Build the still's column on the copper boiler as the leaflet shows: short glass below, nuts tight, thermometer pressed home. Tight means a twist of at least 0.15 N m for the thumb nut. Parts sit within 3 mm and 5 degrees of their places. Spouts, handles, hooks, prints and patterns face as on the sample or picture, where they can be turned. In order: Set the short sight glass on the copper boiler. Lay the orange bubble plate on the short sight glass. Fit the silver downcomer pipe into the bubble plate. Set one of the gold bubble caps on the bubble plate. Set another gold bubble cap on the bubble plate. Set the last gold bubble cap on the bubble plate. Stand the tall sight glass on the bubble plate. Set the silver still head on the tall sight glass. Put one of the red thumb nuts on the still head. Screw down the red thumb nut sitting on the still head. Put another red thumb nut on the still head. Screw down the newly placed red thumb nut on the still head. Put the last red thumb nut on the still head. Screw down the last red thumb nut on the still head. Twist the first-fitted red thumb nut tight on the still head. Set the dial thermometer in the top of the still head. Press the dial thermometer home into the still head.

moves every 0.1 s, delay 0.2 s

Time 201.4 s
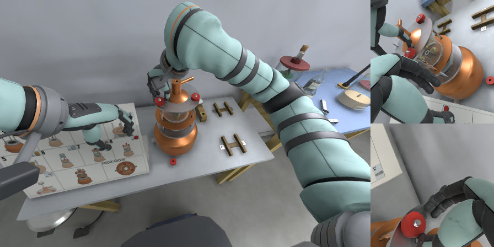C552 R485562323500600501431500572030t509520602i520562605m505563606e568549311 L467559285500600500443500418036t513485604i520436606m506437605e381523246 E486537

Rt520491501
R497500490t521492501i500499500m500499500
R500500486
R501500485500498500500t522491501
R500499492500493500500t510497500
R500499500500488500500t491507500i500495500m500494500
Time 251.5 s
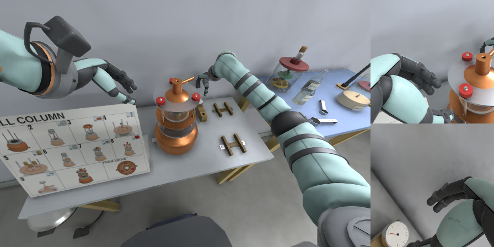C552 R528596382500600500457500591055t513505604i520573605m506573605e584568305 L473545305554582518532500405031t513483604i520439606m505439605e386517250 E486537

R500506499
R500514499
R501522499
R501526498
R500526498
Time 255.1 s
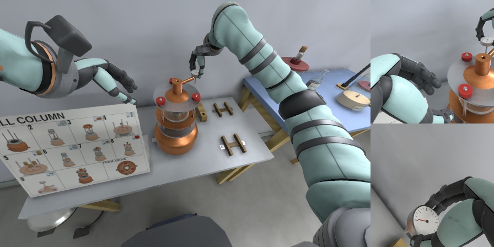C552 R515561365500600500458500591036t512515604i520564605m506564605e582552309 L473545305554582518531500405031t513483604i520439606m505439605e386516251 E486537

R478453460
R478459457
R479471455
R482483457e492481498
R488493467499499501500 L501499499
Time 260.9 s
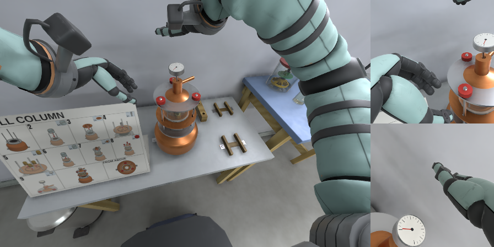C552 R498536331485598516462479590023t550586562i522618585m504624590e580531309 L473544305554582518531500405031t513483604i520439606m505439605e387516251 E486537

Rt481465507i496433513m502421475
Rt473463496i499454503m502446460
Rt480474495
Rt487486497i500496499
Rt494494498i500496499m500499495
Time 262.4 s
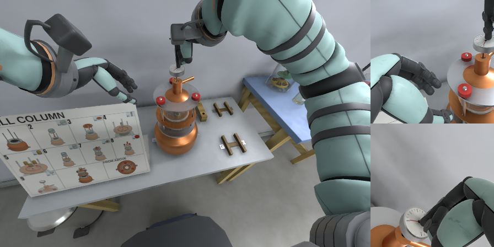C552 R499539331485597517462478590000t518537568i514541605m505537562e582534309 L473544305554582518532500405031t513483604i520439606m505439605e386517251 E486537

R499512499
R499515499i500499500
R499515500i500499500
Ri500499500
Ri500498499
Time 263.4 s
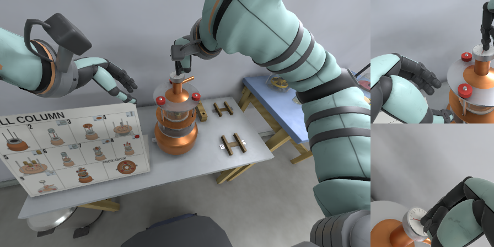C552 R499545330485597517462478590000t518537568i514542605m505537562e583537309 L473544305554582518532500405031t513483604i520439606m505439605e387516251 E486537

R500480499i500498499
R500480498i500499500
R500488498
hold
hold
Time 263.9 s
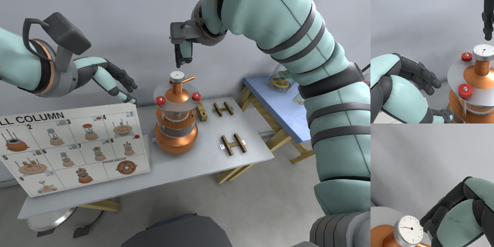C552 R499538330485598516462479590000t518537568i515540604m505537562e582533308 L473544305554582518532500405031t513483604i520439606m505439605e387516251 E486537

hold
R500498499
R503495499500501501500
R506489500499503502500
R514488503497507506500
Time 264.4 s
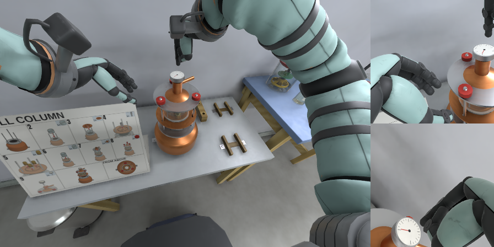C552 R499538330485598516462479590000t518537568i514540605m505537562e581532308 L473544305554582518532500405031t513483604i520439606m505439605e387516251 E486537

R525491506496512511500
R532496507494516514500
R532501507493518515500
R529506507493518515500e525510487
R526511506493519515500
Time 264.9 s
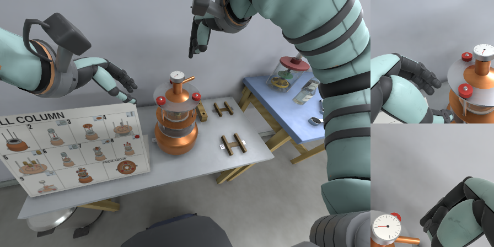C552 R509534333473595513481481596000t518537568i514540605m505537562e592531304 L473544305554582518531500405031t513483604i520439606m505439605e387516251 E486537

R524515506494518514500
R524517505494517514500
R521515504495515512500
R517510503496511508500
R510506502497506504500
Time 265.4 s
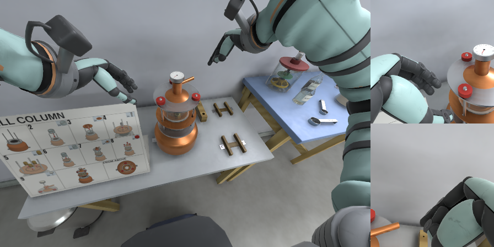C552 R522541337451586515519494598000t518537568i514540605m505537562e607536295 L473545305554582518531500405031t513483604i520439606m505439605e386516251 E486537

R503502500499502502500
hold
hold
hold
hold
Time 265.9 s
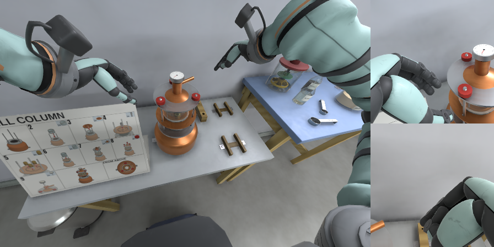C552 R527544339445582517530500595000t518537568i514540605m505537562e611537290 L473545305554582518532500405031t513483604i520439606m505439605e386516251 E486537

Rt500500502i500503501m500500501
Rt499498514i499515503m500501508
Rt497484532i500531504m499511529
Rt496464534i502539500m498536540
Rt496456521i503536496m499548532
Rt498466506i504522496m500542514
Rt499483499i502511497m500519502
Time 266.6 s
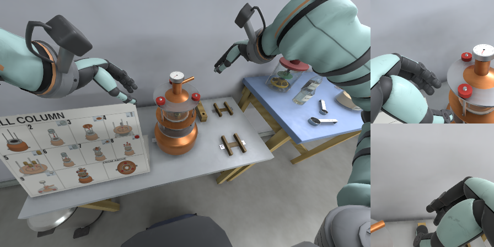C552 R527544338445582517530500595036t514516603i515573608m503556599e611537291 L473545305554582518532500405031t513483604i520439606m505439605e386516251 E486537

Rt500493498m500509499
Rm500504500
hold
hold
hold
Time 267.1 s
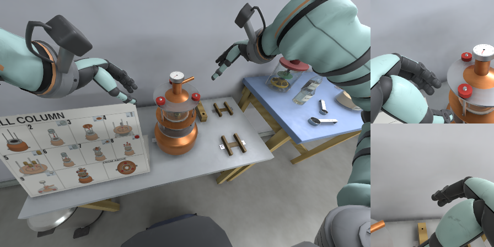C552 R527544338445582517530500595081t513490603i517587605m503589605e611537291 L473545305554582518532500405031t513483604i520439606m505439605e386516251 E486537

hold
hold
hold
hold
hold
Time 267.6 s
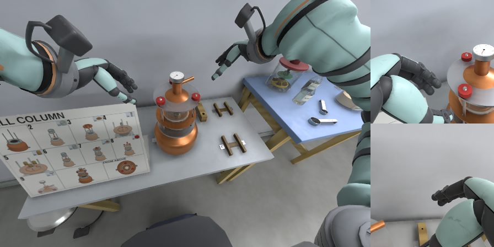C552 R527544338445582517530500595081t513490603i517587605m503590605e611537291 L473545305554582518532500405031t513483604i520439606m505439605e386516251 E486537

hold
hold
hold
hold
hold
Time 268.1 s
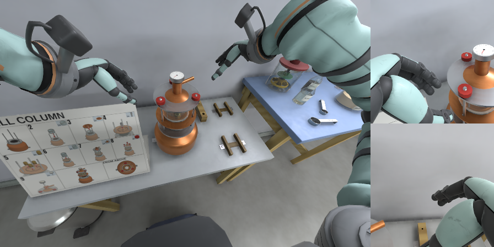C552 R527544338445582517530500595081t513490603i517587605m503590605e611537291 L473545305554582518532500405031t513483604i520439606m505439605e386516251 E486537

done
